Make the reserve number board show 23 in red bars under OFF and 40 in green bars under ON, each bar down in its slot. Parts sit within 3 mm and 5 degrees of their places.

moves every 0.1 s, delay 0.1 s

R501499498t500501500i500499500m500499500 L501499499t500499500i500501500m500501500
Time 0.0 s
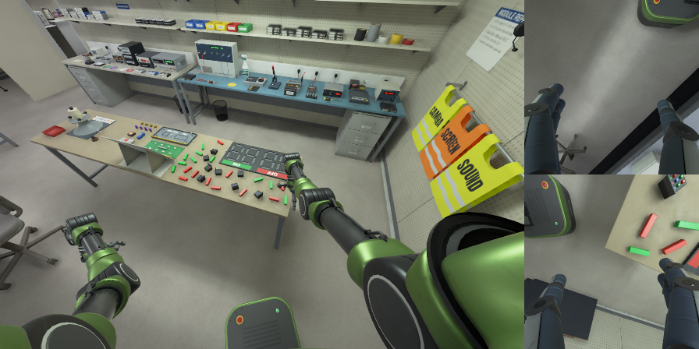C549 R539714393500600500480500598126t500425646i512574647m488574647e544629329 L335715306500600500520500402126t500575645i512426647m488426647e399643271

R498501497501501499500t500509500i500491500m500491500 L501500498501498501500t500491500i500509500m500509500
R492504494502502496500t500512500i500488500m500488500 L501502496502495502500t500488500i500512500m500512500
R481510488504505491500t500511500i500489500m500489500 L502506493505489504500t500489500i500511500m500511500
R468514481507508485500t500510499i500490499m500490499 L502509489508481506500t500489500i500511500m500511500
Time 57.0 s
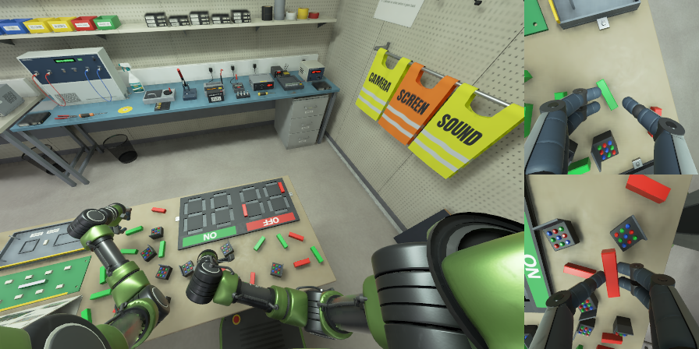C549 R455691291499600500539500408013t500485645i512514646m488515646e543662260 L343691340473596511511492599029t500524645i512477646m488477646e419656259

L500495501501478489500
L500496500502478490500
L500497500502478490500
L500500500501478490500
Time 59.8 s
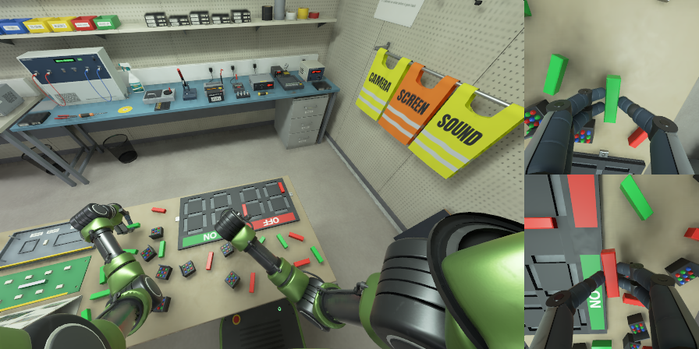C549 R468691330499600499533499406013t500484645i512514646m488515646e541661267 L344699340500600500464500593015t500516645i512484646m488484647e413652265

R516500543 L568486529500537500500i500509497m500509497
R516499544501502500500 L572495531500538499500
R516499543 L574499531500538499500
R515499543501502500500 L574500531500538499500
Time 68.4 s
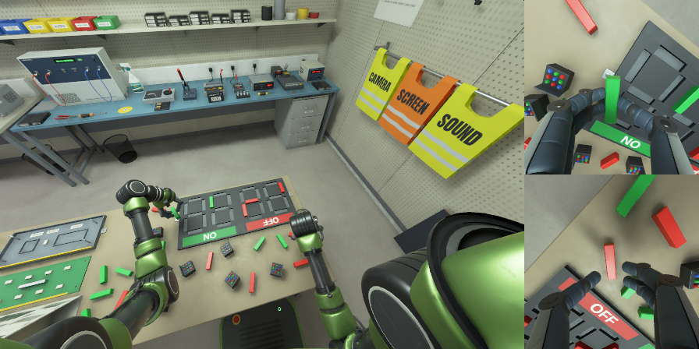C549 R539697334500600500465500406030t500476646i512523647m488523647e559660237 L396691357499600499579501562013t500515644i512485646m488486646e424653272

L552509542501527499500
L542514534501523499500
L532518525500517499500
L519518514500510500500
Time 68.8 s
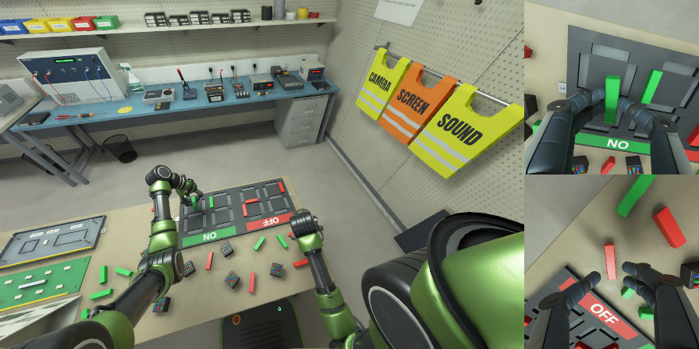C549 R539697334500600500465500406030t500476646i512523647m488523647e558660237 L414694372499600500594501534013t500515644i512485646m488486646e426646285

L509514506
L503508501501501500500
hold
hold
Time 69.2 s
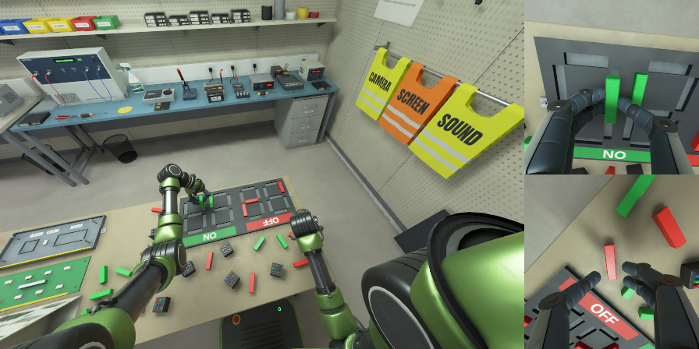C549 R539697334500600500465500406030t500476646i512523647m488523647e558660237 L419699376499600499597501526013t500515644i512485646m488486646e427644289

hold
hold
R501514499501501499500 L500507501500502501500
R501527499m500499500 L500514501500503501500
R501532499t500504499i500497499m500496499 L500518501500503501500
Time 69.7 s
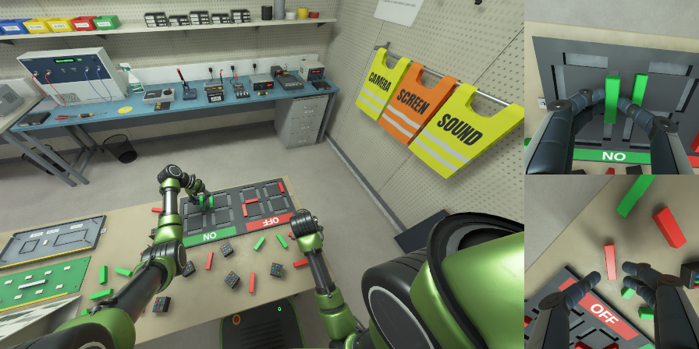C549 R539697334500600500465500406030t500476646i512523647m488523647e559659237 L419700376500600500597500526013t500515644i512485646m488486646e427644289

R501526499t500503500i500497500m500496500 L500516500t500493498i500507498m500507498
R500516499t500505500i500496500m500495500 L500511499t500498499i500502499m500503499
R500509499t500504500i500496500m500495500 L500506499t500501500i500499500m500499500
R500504499t500505500i500496500m500495500 L500502499t500502500i500498500m500498500
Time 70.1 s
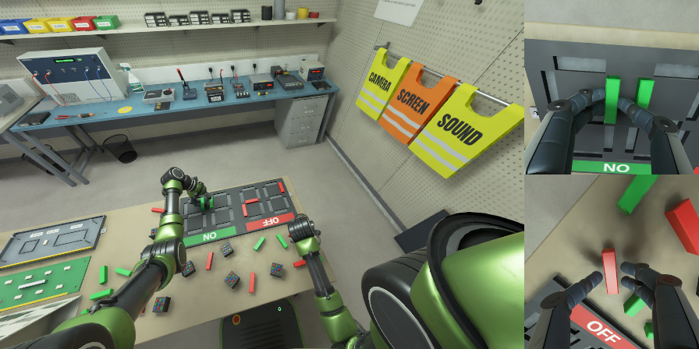C549 R540707334501600500465500406024t500479645i512520646m488520647e559659235 L419706377499600500597501523014t500516645i512485646m488485647e427643290

R501501499t500505500i500496500m500495500 Lt500503500i500497500m500497500
R501494499t500504500i500496500m500495500 L500493499i500497500
R500486499t500499500i500496500m500499500 L499484499500499500500t500503500i500496500m500496500
R499472500500498500500t500503499i500499500m500497499 L489473497500494500500t500504500i500496500m500494500
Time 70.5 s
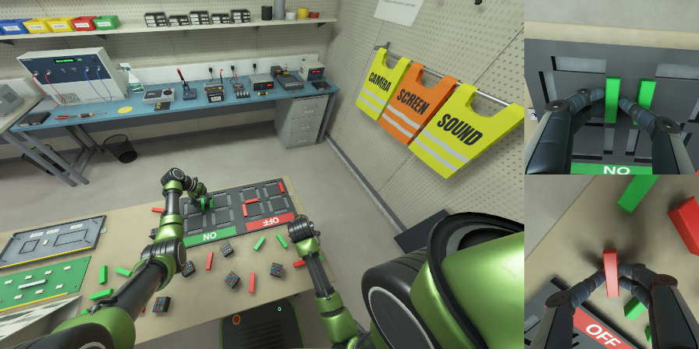C549 R540708334500600500465501406016t500483646i512517647m488516647e559659235 L419706377499600500597501523020t500519645i512482646m488483647e427643290

R494461503500494500500t500508497i500496498m500494497 L475466495500488500500m500495500
R479457511500488500500t500513495i500494497m500491496 L458468493500478500500t500503501i500498500
R460462520500483500500i500492497m500491496 L446476491501469500500
R444475528500480500500 L439486490501464500500i500499500
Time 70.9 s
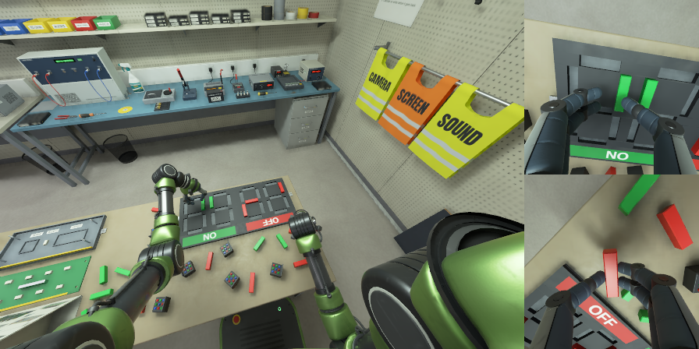C549 R537697335500600501470501405014t500484645i512516646m488515647e558660238 L412697376498600500594502535028t500523645i512478646m488478647e425644288

R435487533500479500500m500490497 L435492490501462500500
R431496535500479500500 L434496489500462500500
R431500536500479501500 L435498489500462500500
R435505534500479501500 L436500489501462500500
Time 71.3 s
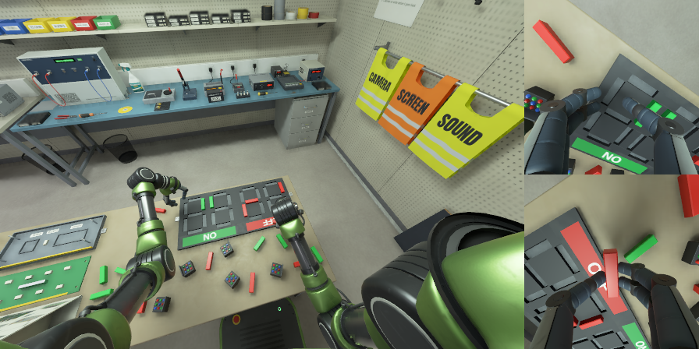C549 R517691346501600501494501400013t500485645i512516646m488515647e554662255 L390693372499600500570501571030t500524646i512477646m488477647e419645284

R441509530500479501500 L439502489501462500500
R453515524500482501500 L447504490501465500500
R466519518500486501500 L457507492501469500500
R480520510500491501500 L472508495500479501500
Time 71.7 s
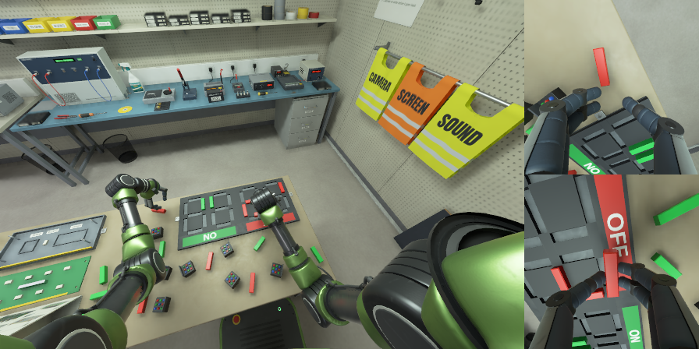C549 R498693355501600500516500401013t500485645i512516646m488515647e545661269 L372694369500600500537500593030t500524646i512477646m488477647e413645281

R491516505 L484508497500488501500
R498510501 L494505498
hold
R501501499
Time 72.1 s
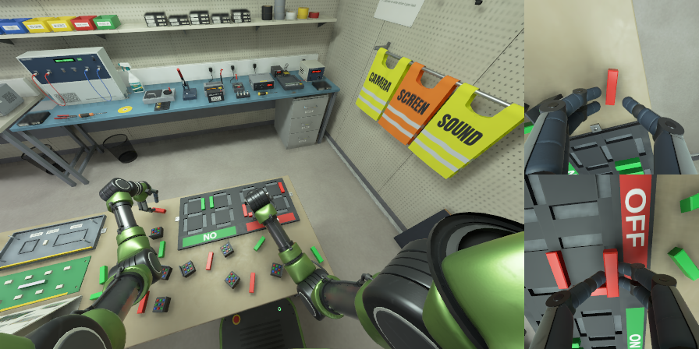C549 R491700359500600500526500403013t500485645i512516646m488515647e543661272 L361697367500600500513500599030t500524646i512477646m488477647e411644280

hold
L501499500
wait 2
L501499499
hold
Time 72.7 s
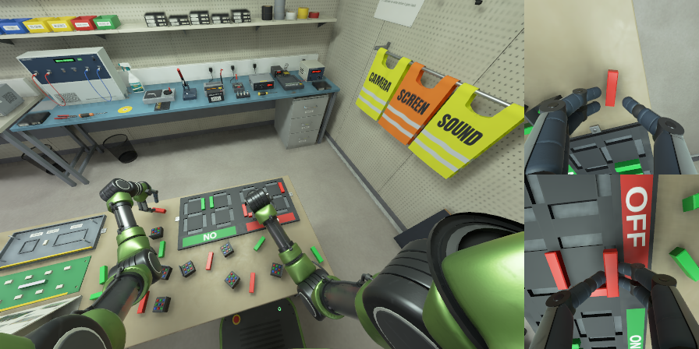C549 R491700359500600500526500403013t500485645i512516646m488515647e543661272 L361697367500600500513500599030t500524646i512477646m488477647e411644280

R502499500
hold
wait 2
R501506499501498500500 L501512499
R500513498501496500500 L501525499t500499500m500501500
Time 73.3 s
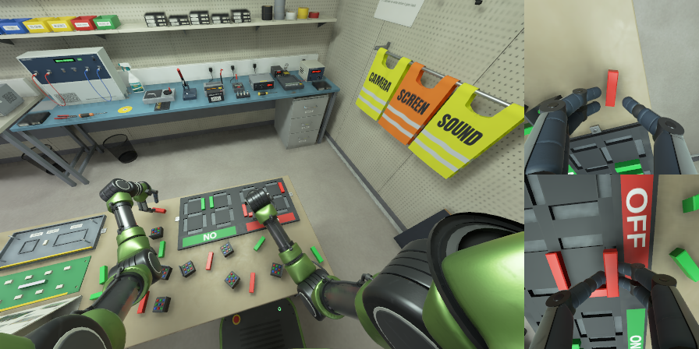C549 R491700359500600500526500403013t500485645i512516646m488515647e543661272 L361697367500600500513500599030t500524646i512477646m488477647e411644280

R501518498 L502530499t500496498i500502499m500503499
R501516499t500508497i500493498m500492497 L501525499t500496500i500503500m500504500
R501512499t500503499i500498499m500497499 L501516499t500495500i500504500m500505500
R501507499t500499500i500501500m500501500 L501509499i500504501
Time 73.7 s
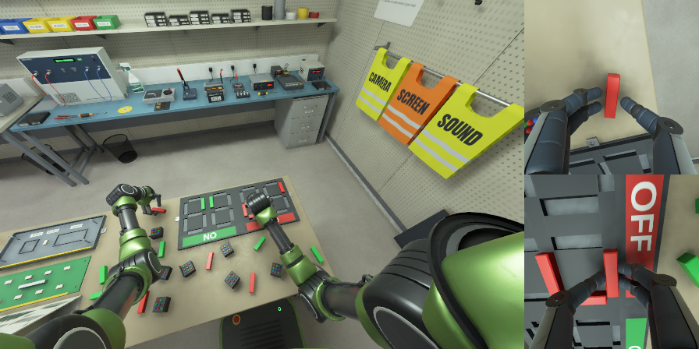C549 R491705359500600501529501404013t500485645i512516646m488515647e544661270 L361707367500600500513500599024t500521645i512479646m488480646e411644280

Rt500498500i500502500m500502500 Lt500495500i500504500m500505500
R502501499t500497500i500504500m500503500 L501499500t500495500i500505500m500505500
R501493499t500496500i500505500m500504500 L501493500t500495500i500505500m500505500
R502485499t500494500i500505500m500508500 L501485499t500501500i500502500m500500499
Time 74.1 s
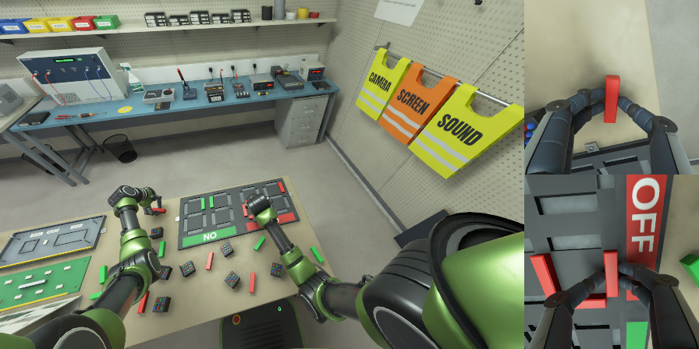C549 R491707359500600501529501404019t500482645i512519646m488517647e544661270 L361708367500600500513500599016t500516646i512483647m488484647e411644281

R508473495500504500500 L503471499500502500500t500496498i500503499m500504498
R516467489500509500500m500504499 L508460500500506500500t500491496i500506497m500507497
R527469482500516500500 L525456504500512500500t500487495i500508497m500509497
R536476477500521500500 L545461508500517500500i500508497
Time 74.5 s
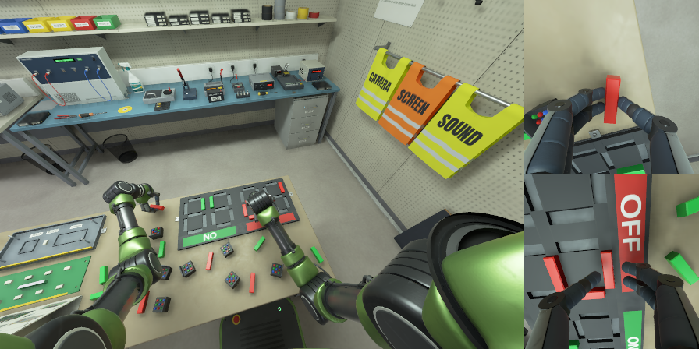C549 R494698357500600501523501403029t500477645i512523646m488523646e545661269 L363699367500600500517500599014t500515645i512484646m488485646e411644280

R542485473500524500500 L564474511500520500500m500509497
R544491472500525500500 L574486514500522500500
R544496471500526500500 L579495514500523500500
R544498471500526500500 L579498515500523499500
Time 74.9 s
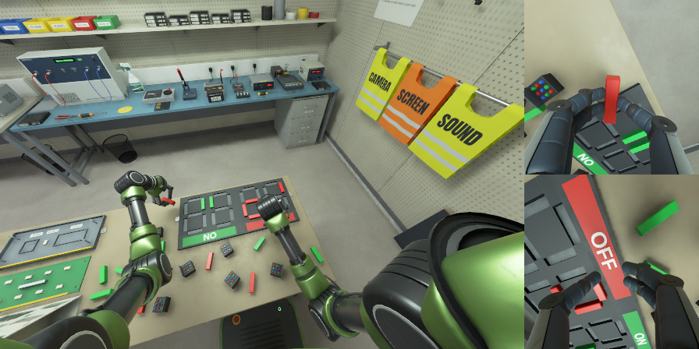C549 R507693349500600501496501400030t500476645i512523646m488524646e550662261 L383691372499600500540500592013t500515645i512484646m488485646e417647281

R544499471499526500500 L579500514500523499500
R544499470499525499500 L579499515500523499500
R544500470499525499500 L580499515500522500500
R544500470500526499500 L580499515500522500500
